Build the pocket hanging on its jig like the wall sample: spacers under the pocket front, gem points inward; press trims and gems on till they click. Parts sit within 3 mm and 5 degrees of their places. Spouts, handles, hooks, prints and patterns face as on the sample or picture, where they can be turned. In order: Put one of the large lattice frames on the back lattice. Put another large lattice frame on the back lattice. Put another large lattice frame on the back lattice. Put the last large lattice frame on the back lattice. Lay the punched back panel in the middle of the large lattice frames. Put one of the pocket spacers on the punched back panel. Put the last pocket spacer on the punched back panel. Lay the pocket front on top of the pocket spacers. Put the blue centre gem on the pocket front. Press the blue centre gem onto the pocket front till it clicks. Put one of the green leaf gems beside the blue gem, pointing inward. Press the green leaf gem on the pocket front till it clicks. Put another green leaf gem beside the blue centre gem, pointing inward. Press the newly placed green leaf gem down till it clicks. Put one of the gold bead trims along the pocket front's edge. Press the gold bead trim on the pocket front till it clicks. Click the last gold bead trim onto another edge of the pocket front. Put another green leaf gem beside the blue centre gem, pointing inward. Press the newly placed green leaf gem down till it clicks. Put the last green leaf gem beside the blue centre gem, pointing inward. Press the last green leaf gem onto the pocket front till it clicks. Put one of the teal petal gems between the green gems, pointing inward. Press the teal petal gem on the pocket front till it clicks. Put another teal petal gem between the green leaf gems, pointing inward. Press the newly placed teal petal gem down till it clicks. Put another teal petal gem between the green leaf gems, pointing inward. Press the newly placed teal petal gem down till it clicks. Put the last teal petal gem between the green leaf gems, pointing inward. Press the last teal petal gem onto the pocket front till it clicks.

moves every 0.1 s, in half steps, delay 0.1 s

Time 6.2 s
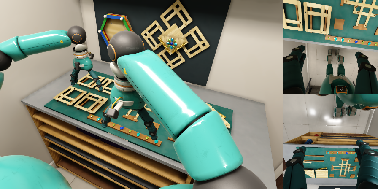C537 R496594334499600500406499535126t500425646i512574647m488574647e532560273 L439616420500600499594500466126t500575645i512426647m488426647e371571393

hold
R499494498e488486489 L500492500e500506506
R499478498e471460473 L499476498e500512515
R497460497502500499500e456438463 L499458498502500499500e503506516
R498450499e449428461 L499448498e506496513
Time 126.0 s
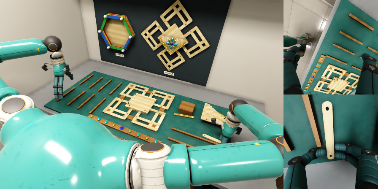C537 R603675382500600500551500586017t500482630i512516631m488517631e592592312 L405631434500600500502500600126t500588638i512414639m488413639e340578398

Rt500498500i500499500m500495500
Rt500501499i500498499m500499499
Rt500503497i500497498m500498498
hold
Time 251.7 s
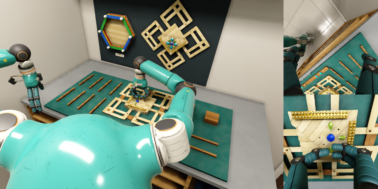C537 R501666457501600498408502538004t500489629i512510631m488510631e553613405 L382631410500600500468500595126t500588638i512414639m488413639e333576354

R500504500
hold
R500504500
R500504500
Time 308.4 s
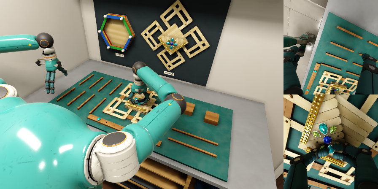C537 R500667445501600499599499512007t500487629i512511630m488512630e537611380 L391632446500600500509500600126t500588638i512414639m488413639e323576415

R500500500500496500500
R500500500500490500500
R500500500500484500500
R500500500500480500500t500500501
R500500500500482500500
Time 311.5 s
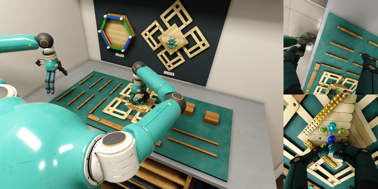C537 R500667445502600499589499546008t500487630i512511630m488512630e537611380 L391632446500600500509500600126t500588638i512414639m488413639e323576415

hold
hold
R503500500500504500500
R503500500499508502500
Rt500501500
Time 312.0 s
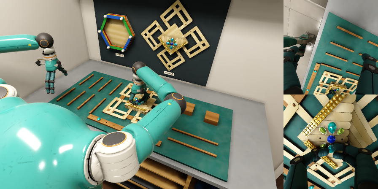C537 R500667445501600499590499544008t500487630i512511630m488512630e537611380 L390632446500600500509500600126t500588638i512414639m488413639e323576415

hold
hold
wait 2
R500502500503506500500
R500502500503512500500
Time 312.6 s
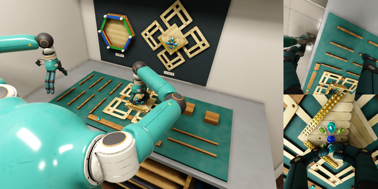C537 R500667445501600499590500543007t500487630i512511630m488512630e537611380 L391632446500600500509500600126t500588638i512414639m488413639e323576415

R500502500500512500500t500501500
R499502502500512500500
Rt500501500
hold
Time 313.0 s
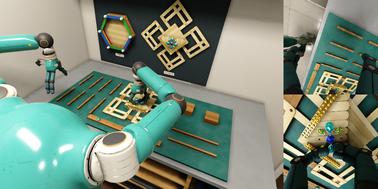C537 R500667445501600500594499535007t500488629i512511630m488512630e537612380 L391632446500600500509500600126t500588638i512414639m488413639e323576415

hold
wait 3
R500500500500496500500
R503500500500492500500m500499501
R503500500500490500500e502492501
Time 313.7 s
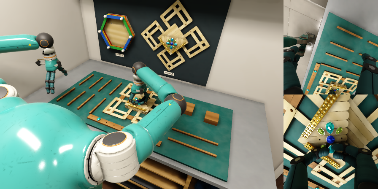C537 R500667445501600500593499536007t500488629i512511630m488512630e537612380 L391632446500600500509500600126t500588638i512414639m488413639e323576415

R500500500500490500500t500500501
hold
hold
Rt500499500
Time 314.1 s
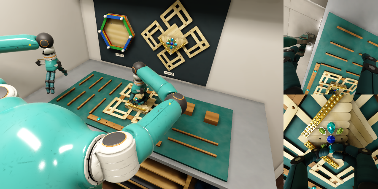C537 R500667445501600500591499541006t500488630i512511630m488511631e537611380 L391632446500600500509500600126t500588638i512414639m488413639e323576415

Rm500500499
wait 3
R500500500497500500500t500496499i500504500m500504500
hold
hold
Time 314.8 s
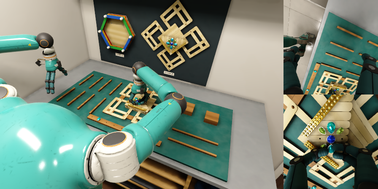C537 R500667445501600499591500541010t500485629i512513630m488513630e537611380 L391632446500600500509500600126t500588638i512414639m488413639e323576415

Rt500499500
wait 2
R502498501
R502494501
R502492501501500498500
R503492500501500496500
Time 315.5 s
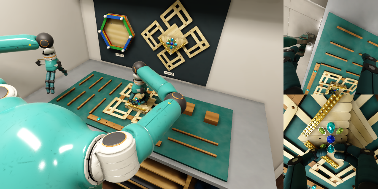C537 R500666445501600499591500541014t500484629i512515630m488515630e537610380 L391632446500600500509500600126t500588638i512414639m488413639e323576415

R506494502502500494500
R507496504504500493500
R507498504504500493500
R510498503504500493500
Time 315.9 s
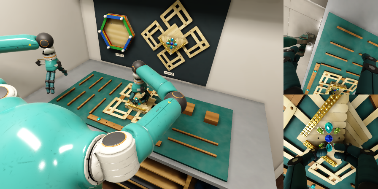C537 R502665446505600501591495541014t500484629i512515630m488515630e537609381 L391632446500600500509500600126t500588638i512414639m488413639e323576415

R510500503505500491500
R509502505503500490500
R507504504502500491500
R504508501
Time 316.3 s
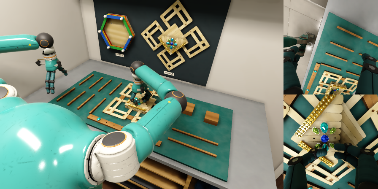C537 R504665446511599504591489541014t500484629i512515630m488515630e537608381 L391632446500600500509500600126t500588638i512414639m488413639e323576415

R503512500501500498500
R502512501
R500516500
R500520500t500498502
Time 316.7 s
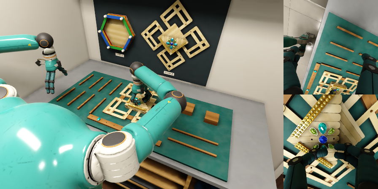C537 R504666447513599505590486541013t500485627i512515630m488515630e537609381 L390632446500600500509500600126t500588638i512414639m488413639e323576415

R501522498t500497504
R503524500t500495506
R503528500t500494507
R506532500t500492508
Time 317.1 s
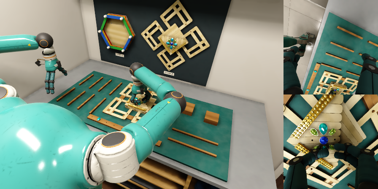C537 R504667447513599505590486541010t500488625i512515630m488515630e537610381 L390632446500600500509500600126t500588638i512414639m488413639e323576415

R506536500t500491509
R502502504500500500500t500490510
R504502501498500499500t500489511
Rt500489510
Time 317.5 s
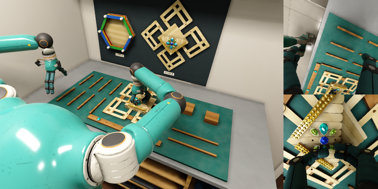C537 R504667447512599505590487541011t500487626i512515630m488515630e537610381 L390632445500600500509500600126t500588638i512414639m488413639e323576415

Rt500490508
hold
hold
R500514497
R500508497
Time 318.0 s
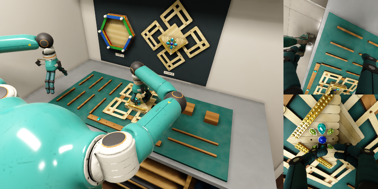C537 R504666447513599505590486541014t500484630i512515630m488515630e537609381 L391632446500600500509500600126t500588638i512414639m488413639e323576415

R500500497t500490506
R498482496
R497464497 L500500500
R497452500t500501498
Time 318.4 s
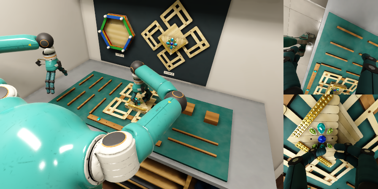C537 R505664447513599504590487541020t500478635i512515630m488515630e537608381 L391632446500600500509500600126t500588638i512414639m488413639e323576415

R497452500t500507495
R498464499t500508494
R500478500
R500490500t500503498
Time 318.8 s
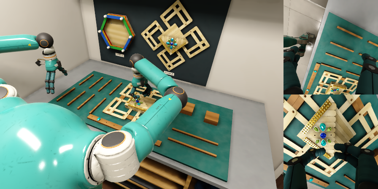C537 R504654447513599505590486541018t500481632i512515630m488515630e537604381 L390632446500600500509500600126t500588638i512414639m488413639e323576415

hold
hold
hold
B500502500
B501507499
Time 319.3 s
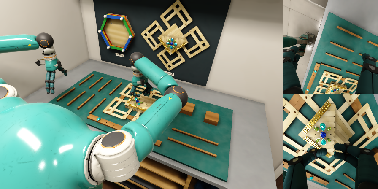C537 R504653447513599505590486541015t500483630i512515630m488515630e537603381 L391632446500600500509500600126t500588638i512414639m488413639e323576415

B502512498
B503512499
B502507500
hold
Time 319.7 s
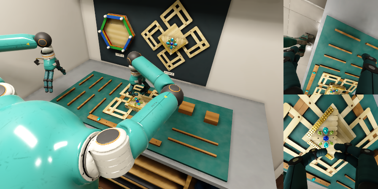C537 R501653449513599505590486541015t500483630i512515630m488515630e534603383 L387632448500600500509500600126t500588638i512414639m488413639e320576417

R505500497500500500500
hold
hold
hold
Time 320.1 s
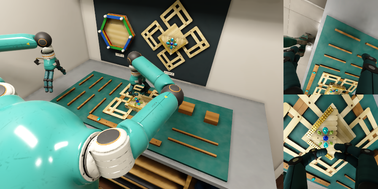C537 R501653449513599505590486541015t500483630i512515630m488515630e533603384 L387632448500600500509500600126t500588638i512414639m488413639e319576418

hold
hold
R500490500
R497482497500498500500t500498500i500502500m500502500
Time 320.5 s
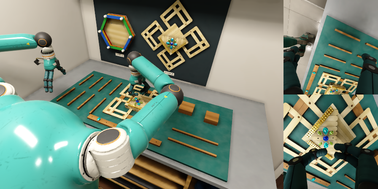C537 R501653449513599504590486541015t500483630i512515630m488515630e533603384 L387632449500600500509500600126t500588638i512414639m488413639e319576418

R483480489500486500500
R467488477499468502500m500502500
R445500466497448503500
R429512456496432505500
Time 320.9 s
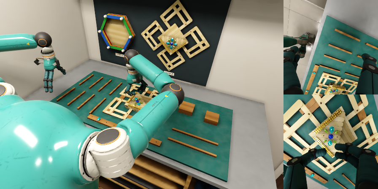C537 R497650447512599506585487551018t500482630i512517630m488517630e534602383 L387632449500600500509500600126t500588638i512414639m488413639e319576418

R426518454496424505500
R429518456495420503500e500508500
R434516460495420503500
R436514462495420503500
